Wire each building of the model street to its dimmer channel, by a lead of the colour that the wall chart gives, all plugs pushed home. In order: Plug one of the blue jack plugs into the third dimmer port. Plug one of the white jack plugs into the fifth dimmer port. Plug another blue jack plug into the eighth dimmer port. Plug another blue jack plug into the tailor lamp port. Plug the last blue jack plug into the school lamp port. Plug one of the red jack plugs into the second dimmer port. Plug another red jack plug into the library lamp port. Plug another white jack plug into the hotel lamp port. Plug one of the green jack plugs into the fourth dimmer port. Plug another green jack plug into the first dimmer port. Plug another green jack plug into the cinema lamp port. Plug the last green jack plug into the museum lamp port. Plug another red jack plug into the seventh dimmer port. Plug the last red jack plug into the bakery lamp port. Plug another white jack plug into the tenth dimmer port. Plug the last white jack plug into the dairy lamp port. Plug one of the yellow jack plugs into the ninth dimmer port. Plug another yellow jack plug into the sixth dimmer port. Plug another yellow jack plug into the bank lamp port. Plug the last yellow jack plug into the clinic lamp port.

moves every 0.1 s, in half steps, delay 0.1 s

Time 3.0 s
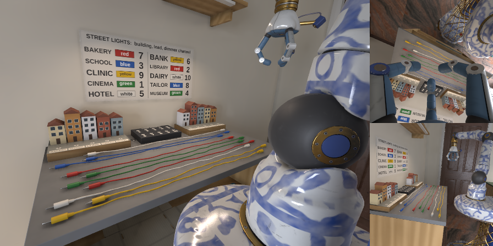C514 R573486395499600499415499447035t500470634i520512633m480512633e574436315

Rt500505500 B507472512
Rt500496500i497498498m503498498 B503485506
Rt500502500i499500500m500500499
hold
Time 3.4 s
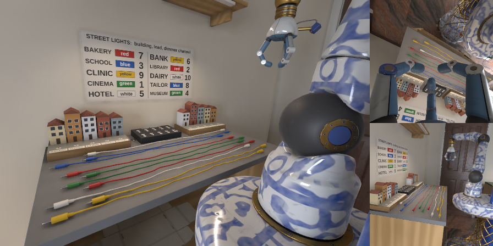C514 R578486405499600499417499444029t500474633i518511632m482511632e582436325

Rm499501501
Ri501500500
hold
hold
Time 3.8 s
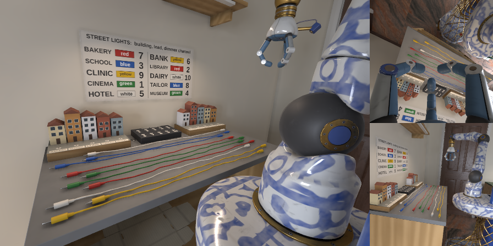C514 R578486405499600499417499444028t500478633i519511633m481511633e582436325

R500498502
R497492506505500497500
R490480512510502490500e473492493
R482466523517504485500e448486493
R469458537522504478500e429484497
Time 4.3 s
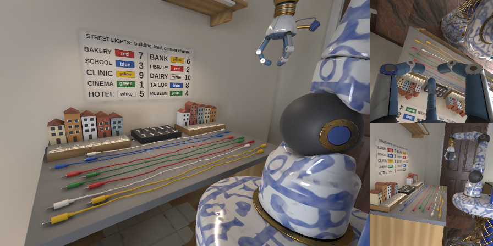C514 R577483406504600504416506445028t500478633i519511633m481511633e577435324

R458456551523502472500e415484507
R447464568524500468500e403488521
R438484586522498467500e396498538
R435512602518496467500e396510560
